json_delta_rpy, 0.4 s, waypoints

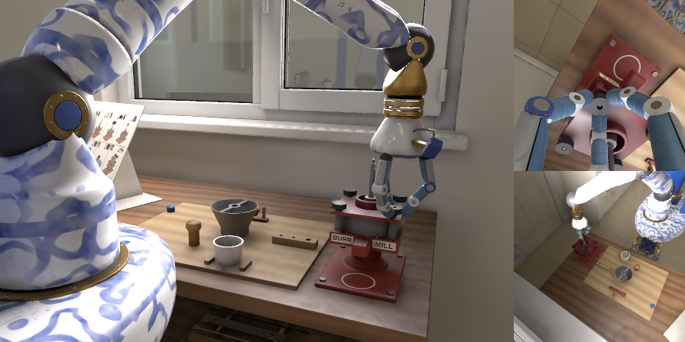R 459 -316 135, 0 0 -100, -8 100 0, 18, tips 0 -16 146, 15 8 145, -16 9 145. Camera -244 -387 352, 89 41 -23, 42 -91 0

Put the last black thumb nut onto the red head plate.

{"arm": {"position": {"x": 0.1, "y": 0.0, "z": -0.2}, "rotation": {"roll": 0.0, "pitch": 0.0, "yaw": -12.5}, "grip": 0.03, "thumb": {"thumb_x": 0.0, "thumb_y": 16.3, "thumb_z": -8.1}, "index": {"index_x": -19.7, "index_y": -10.3, "index_z": -12.2}, "middle": {"middle_x": 19.6, "middle_y": -11.6, "middle_z": -12.0}}}
